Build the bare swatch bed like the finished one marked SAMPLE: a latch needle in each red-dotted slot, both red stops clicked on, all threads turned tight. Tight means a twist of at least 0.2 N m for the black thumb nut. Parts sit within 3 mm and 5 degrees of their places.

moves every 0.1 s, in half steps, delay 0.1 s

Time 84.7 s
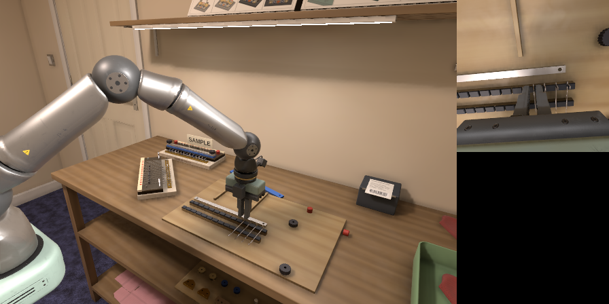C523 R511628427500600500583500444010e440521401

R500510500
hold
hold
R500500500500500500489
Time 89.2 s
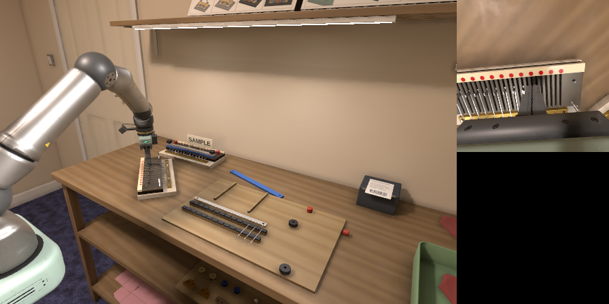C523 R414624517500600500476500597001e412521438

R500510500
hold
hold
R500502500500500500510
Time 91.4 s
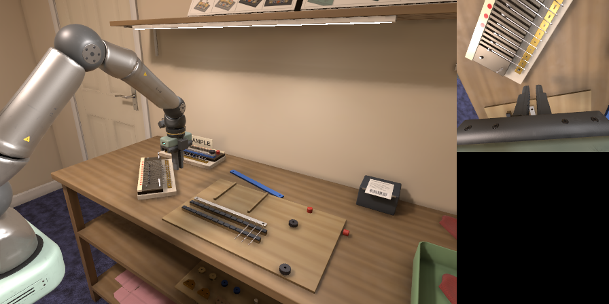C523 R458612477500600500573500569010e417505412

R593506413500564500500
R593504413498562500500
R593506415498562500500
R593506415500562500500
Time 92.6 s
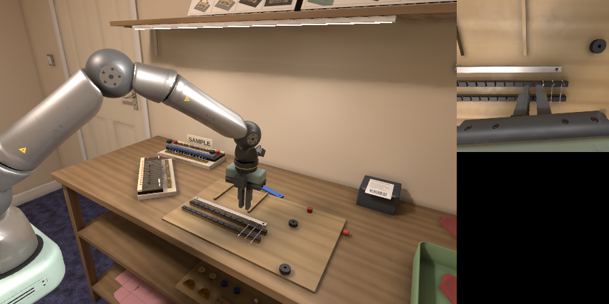C523 R514621426500600500585500447010e439519400

R514546488
R505534497
R502524498
hold
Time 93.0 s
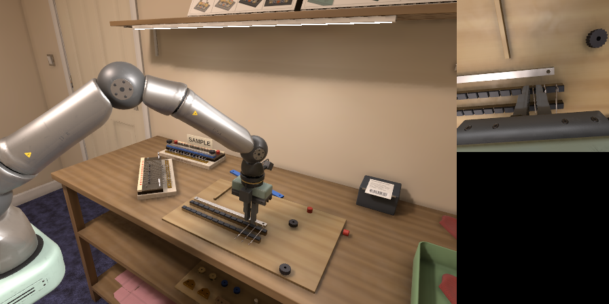C523 R516629424500600500583500444010e442524400

hold
hold
R500500500
R500500500500500500489
hold
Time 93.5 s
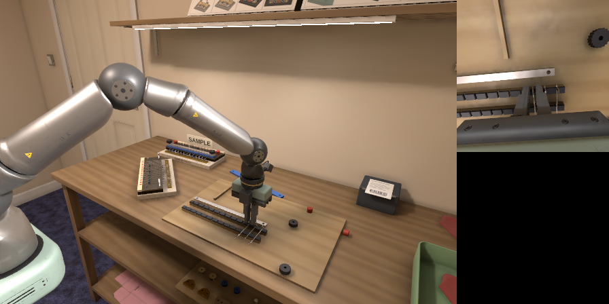C523 R516629424500600500583500444008e442524400

hold
hold
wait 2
R500488500
R498470502500498500500
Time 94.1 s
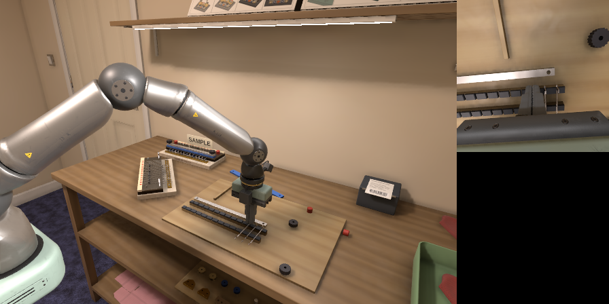C523 R516628424500600500583500444001e442523400

R488450512500488500500
R471442527500474500500
R448446552500458500500e462454499
R426460570500448500500
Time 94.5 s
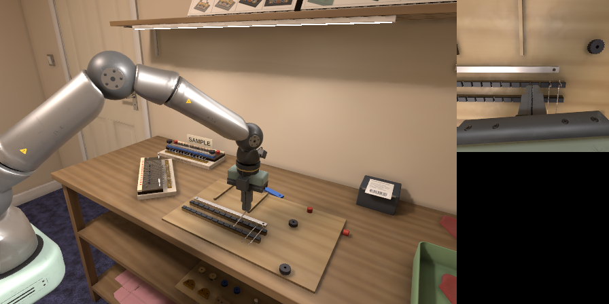C523 R509617430500600500592500461001e436515399

R416474580500444500500
R414486584500442500500
R414492584500440500500
R412494584500440500500
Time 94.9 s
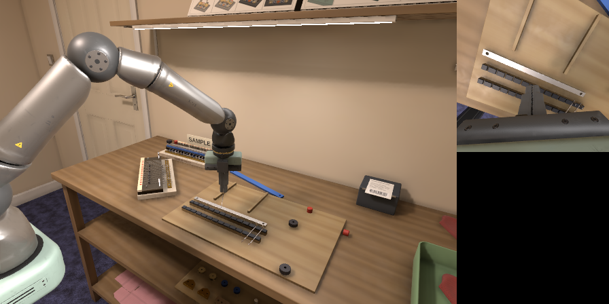C523 R491613448501600500600499504001e427508403

R412496584500442502500
R414496584500442502500
R414496584500442500500
R412494584500442500500
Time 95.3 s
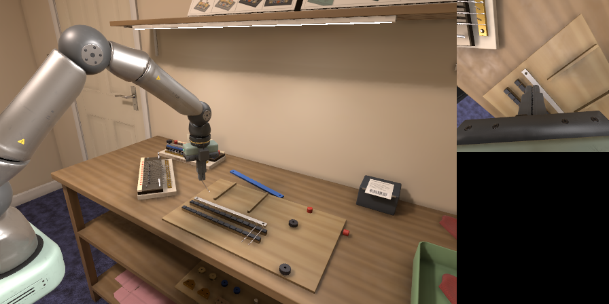C523 R471612466500600500588500547001e421505408

R412494584500442500500
R414494584500442500500
R414494584500442500500
R414494584500442500500
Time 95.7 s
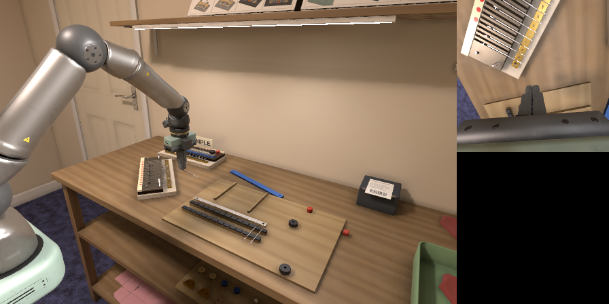C523 R452611485500600500559500581001e416506415

R414496584500442502500
R412496584502442502500
R414496584502442500500
R416496580500444500500
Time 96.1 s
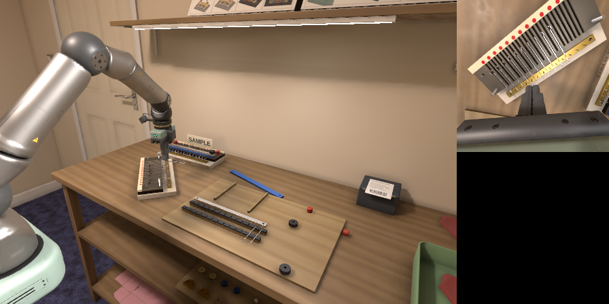C523 R432610503500600500518500598001e414510425

R424498574500450500500
R433502565502456500500
R446506553502464500500
R458510541500472500500
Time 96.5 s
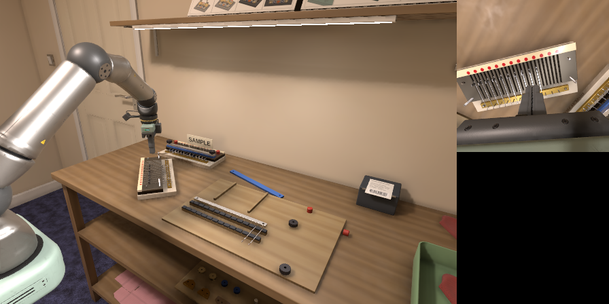C523 R417610517500600500484500599001e411516434

R473512526500482500500
R485514514
R495510505
hold
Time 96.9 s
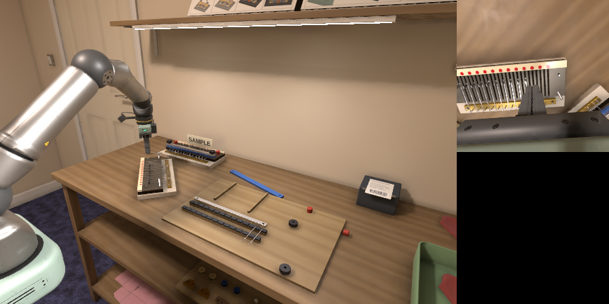C523 R413612521500600500476500597001e410519438

R500500500
hold
R500502500
R500518500
R502536500
R502550500
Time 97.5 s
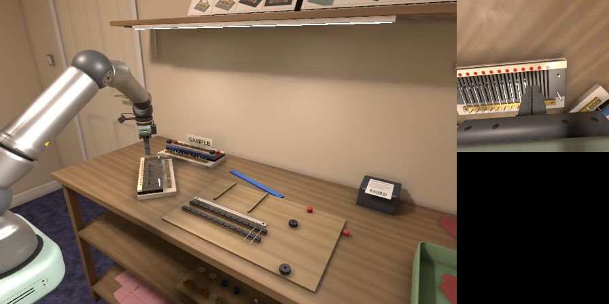C523 R413615521499600500476500597001e410520439

R500552500
R498540500
R500522500
R500510500
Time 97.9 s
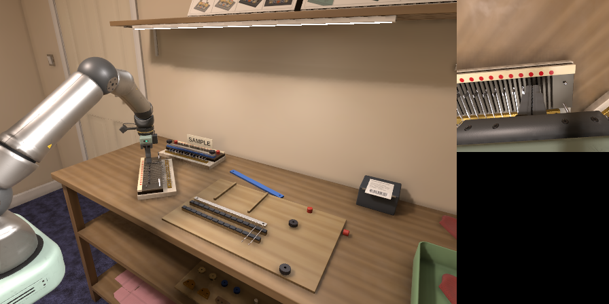C523 R413624521500600500476500597001e411524441

hold
hold
R500500500500500498510
hold
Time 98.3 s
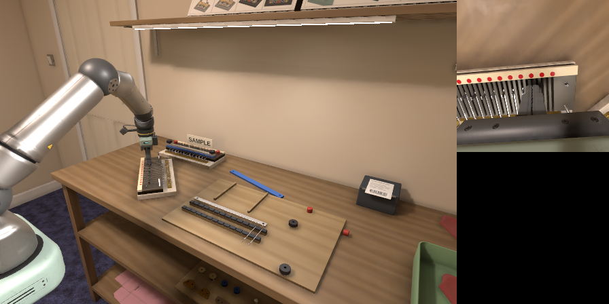C523 R413625521500600500476500597001e411524441

hold
hold
hold
hold
